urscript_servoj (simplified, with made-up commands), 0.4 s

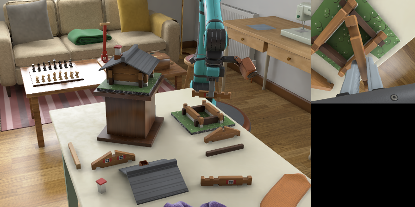R joints -16 4 103 0 74 -85, 659 172 112, 0 0 -100, -98 -19 0, 13. Base. Camera 2043 437 713, -85 -31 -42, -35 94 0
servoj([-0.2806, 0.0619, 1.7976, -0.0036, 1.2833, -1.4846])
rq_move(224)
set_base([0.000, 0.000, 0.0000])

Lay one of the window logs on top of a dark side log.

servoj([-0.2887, 0.1733, 1.6817, -0.0039, 1.2847, -1.9823])
rq_move(254)
